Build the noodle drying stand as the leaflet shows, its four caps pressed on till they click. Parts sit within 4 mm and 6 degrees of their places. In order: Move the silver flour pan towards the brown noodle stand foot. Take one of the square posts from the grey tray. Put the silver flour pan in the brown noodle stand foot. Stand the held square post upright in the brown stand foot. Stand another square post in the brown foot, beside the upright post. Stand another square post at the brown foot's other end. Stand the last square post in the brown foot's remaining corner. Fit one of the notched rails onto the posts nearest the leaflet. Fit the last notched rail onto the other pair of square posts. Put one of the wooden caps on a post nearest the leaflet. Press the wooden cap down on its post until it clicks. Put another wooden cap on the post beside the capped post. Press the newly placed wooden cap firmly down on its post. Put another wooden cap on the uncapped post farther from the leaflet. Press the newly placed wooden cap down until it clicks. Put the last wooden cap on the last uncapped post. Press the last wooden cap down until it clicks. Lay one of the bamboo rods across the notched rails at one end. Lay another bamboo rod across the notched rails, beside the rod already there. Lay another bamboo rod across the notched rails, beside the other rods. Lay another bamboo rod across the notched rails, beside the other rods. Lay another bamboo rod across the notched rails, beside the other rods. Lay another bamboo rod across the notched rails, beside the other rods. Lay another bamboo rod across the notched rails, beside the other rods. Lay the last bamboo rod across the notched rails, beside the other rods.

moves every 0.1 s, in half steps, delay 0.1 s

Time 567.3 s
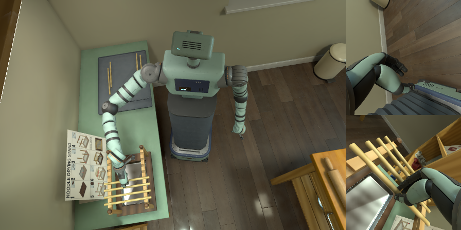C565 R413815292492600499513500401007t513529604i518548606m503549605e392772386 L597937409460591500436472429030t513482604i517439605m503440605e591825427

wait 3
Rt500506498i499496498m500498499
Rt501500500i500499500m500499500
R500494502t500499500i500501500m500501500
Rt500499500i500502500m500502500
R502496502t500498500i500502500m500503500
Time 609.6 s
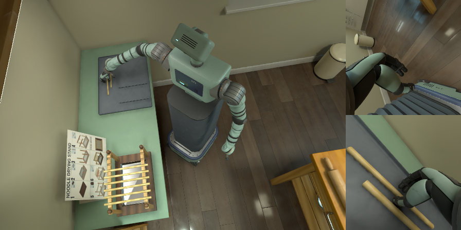C565 R339871499501600500402500482021t513522605i518557605m503556605e427797512 L580936369465591520409472470030t513482604i517439605m503440605e584825388

Ri500499500
Rt500503500i500498500m500498500
Rt500506500i500495500m500496500
Rm500496500
Rt500507499i500495500m500496500
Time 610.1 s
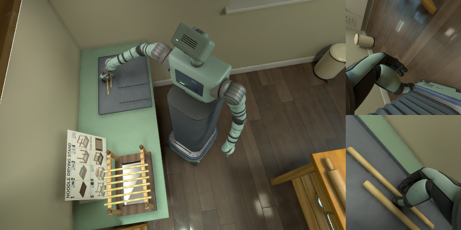C565 R339871499501600500402501482018t513523605i518554605m503553605e427797512 L580937369465591520409472470030t513482604i517439605m503440605e584825388

R500502496t500508499i500495500m500496500
Rt500508499i500495500m500496500
Ri500495500m500495500
Rt501509499i500495500m500495500
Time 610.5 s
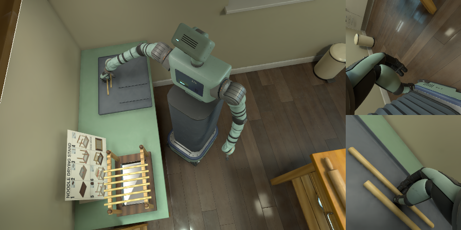C565 R339871499501600500402501482011t512525606i518548605m503549605e427797512 L580937369465591520409472470030t513482604i517439605m503440605e584825388

Rt501505499i500499500m500495500
Rt501509498i500498499m500500499
Rt502513496i500495498m500499499
Rt502517495i499493497m501498498
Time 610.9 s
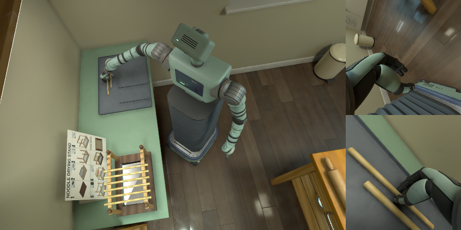C565 R339871498501600500402501482009t512525606i518547606m503547605e427797512 L580937369465591520409472470030t513482604i517439605m503440605e584825388

hold
R498498498i499492497m500496498
R498492498
R498480498
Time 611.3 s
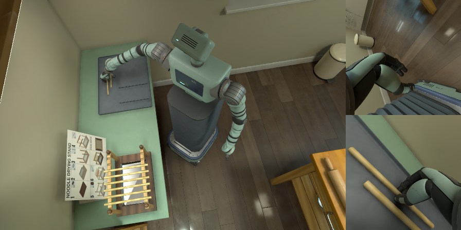C565 R339871499501600500402501482007t512527605i517547605m503547605e427797512 L580937369465591520409472470030t513482604i517439605m503440605e584825388

R500464500
R502450500
R504446498
R502466498
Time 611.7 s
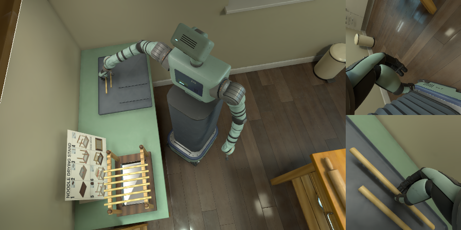C565 R339863499500600500402500482007t512527605i517547606m503547605e428794515 L580936370465591520409472470030t513482604i517439605m503440605e584825388

R500488498
hold
hold
R502496498
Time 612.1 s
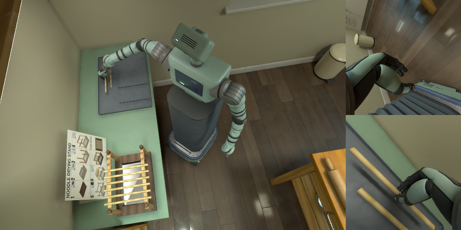C565 R339861499501600500402500482007t512527605i517547606m503547605e429792517 L580936369465591520409472470030t513482604i517439605m503440605e584825388

R503492494
R510476475500494500500e509500507
R519458454500488500500
R527444433500484500500
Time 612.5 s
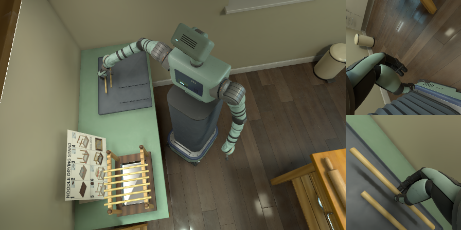C565 R340858495501600500402501479007t512527605i517547606m503547605e430792518 L580936370465592520409472470030t513482604i517439605m503440605e584825388

R532436416500480500500
R537434406500478500500
R538432400500476500500
R540436398498474498500
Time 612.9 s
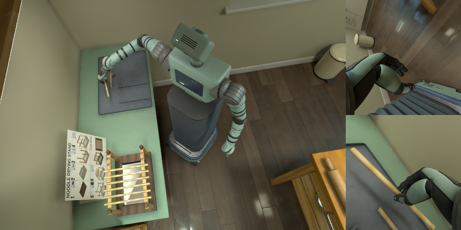C565 R348844477500600501407500464007t512527605i517547606m503547605e431788522 L580936370465591520409472470030t513482604i517439605m503440605e584825389

R540438396498474498500
R540442394500474498500
R542444393500472498500t500514496
R541444391498472498500
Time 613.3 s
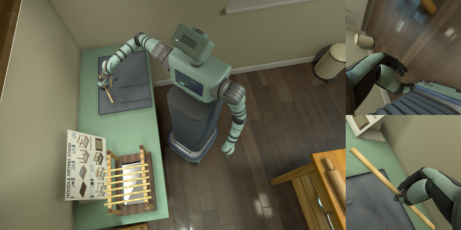C565 R356832454500600501415500447007t512527605i517547606m503547605e426783521 L580936370465591520409472470030t513482604i517439605m503440605e584825389

R543448391498472498500e452484467
R543450391498472498500e449488457
R543452389500472498500e445488449
R543456389500472498500
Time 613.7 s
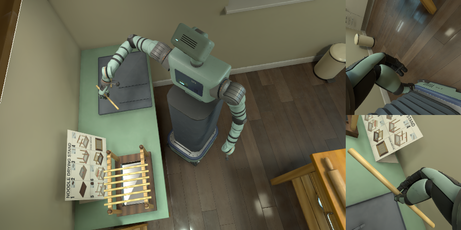C565 R365821430500600500428500430007t511528605i517547606m503547605e416779514 L580936369465591520409472470030t513482604i517439605m503440605e584825388

R543458387498472498500
R545458387498472498500
R545460387498472498500e453510412
R545464387498472498500e460520403
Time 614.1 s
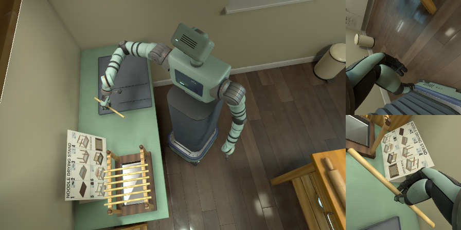C565 R375813406501600501444501417007t511528605i517547606m503547605e403777499 L580936369465592520409472470030t513482604i517439605m503440605e584825388

R545468385498472498500e466518397
R545470385498470500500e475516390
R547472385498470500500e483514387
R547476385498472498500e490512384
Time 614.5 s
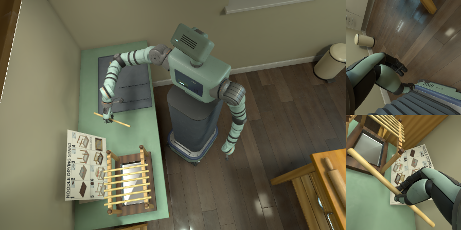C565 R384807381501600501464501407007t511528605i517547606m503547605e395781477 L580936369465591520409472470030t513482604i517439605m503440605e584825388

R547478385498472498500e500510381
R549480385498470500500
R549484385498470500500
R547490385498470500500
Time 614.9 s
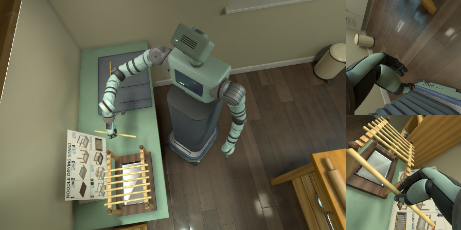C565 R394803355502600501485502401007t511528605i517547606m503547605e395782451 L580936369465591520409472470030t513482604i517439605m503440605e584825388

R547494385496472500500
R545500389496472500500
R544506397498474500500
R537508412498478500500
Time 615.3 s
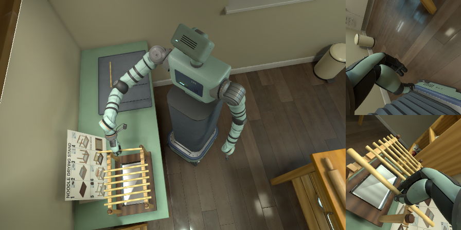C565 R404804330503600501507501400007t511528605i517547606m503547605e402780426 L580937369465591520409472470030t513482604i517439605m503440605e584825388

R529510433496484502500
R517518464496490502500
R505526491
R500516502
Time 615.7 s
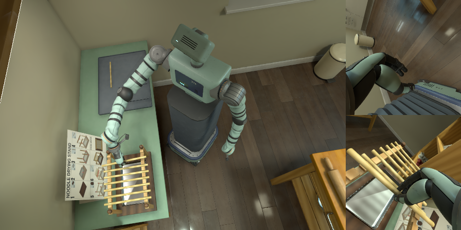C565 R409808318503600501517501402007t511528605i517547606m503547605e411777411 L580937369465591520409472470030t513482604i517439605m503440605e584825388

hold
Rt502514496m501495498
R500498502
hold
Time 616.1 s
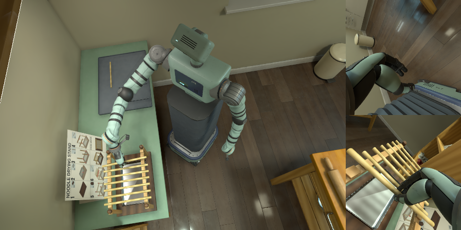C565 R409809318502600500517500401007t511528605i517547606m503548605e411778411 L580937369465591520409472470030t513482604i517439605m503440605e584825388

hold
R498498504
R499498506
hold
hold
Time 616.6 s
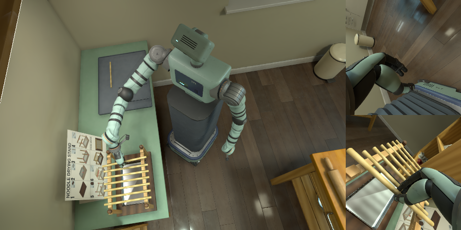C565 R409810318502600500517500401007t512528605i517547606m504548605e411778412 L580937369465591520409472470030t513482604i517439605m503440605e584825388

hold
R500504504500506502500
R503510506500512504500
R503512506
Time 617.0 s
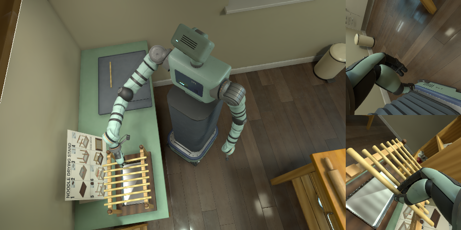C565 R409811319501600501514501401007t512528605i517547606m504548605e411779412 L580937369465591520409472470030t513482604i517439605m503440605e584825388

R502510504
R500510502
R500510502
R500506504
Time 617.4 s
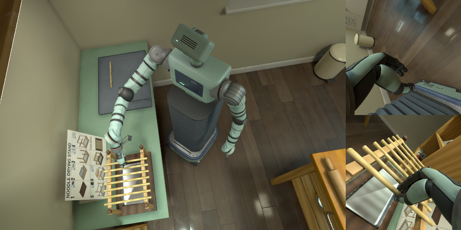C565 R409814319501600501512501401007t512528605i517547606m504548605e411780413 L580937369465591520409472470030t513482604i517439605m503440605e584825388

R500502504
hold
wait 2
Rt501507498i500495498m500497498
Rt501500500i500499500m500499500
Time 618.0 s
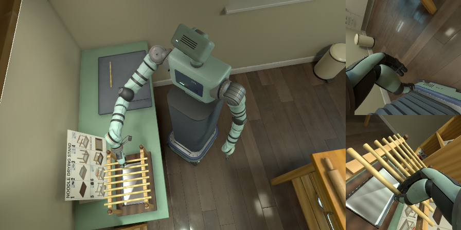C565 R409815319501600501512501401007t512528605i517547606m504548605e411781413 L580937369465591520409472470030t513482604i517439605m503440605e584825388

R500494502t500499500i500501500m500501500
Rt500499500i500502500m500502500
Rt500498500i500502500m500503500
R500494502t500498500i500503500m500503500
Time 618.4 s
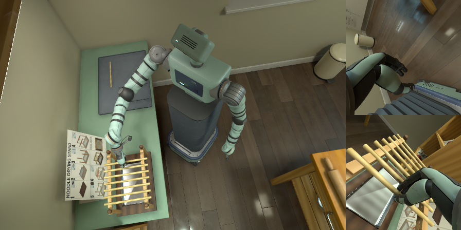C565 R409815319501600501512501401010t512526605i518548606m503549606e411781413 L580937369465591520409472470030t513482604i517439605m503440605e584825388

R500482504t500494499i500509500m500508500
R499468510500502498500t501496499
R492466525500506496500i500506500m500505500
R484472544499510492500
